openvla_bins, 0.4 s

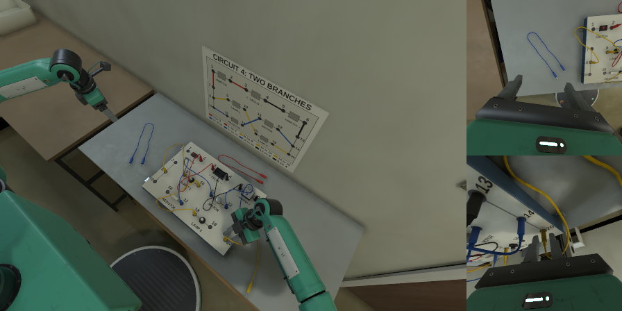R -18 297 807, -61 60 51, 39 79 -47, 22. L -469 -170 834, 8 44 90, 61 69 -39, 90. Base. Camera 898, 6 -53 -84

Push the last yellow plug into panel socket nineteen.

155 96 95 152 107 115 50 128 128 128 128 128 128 210 128 128 128
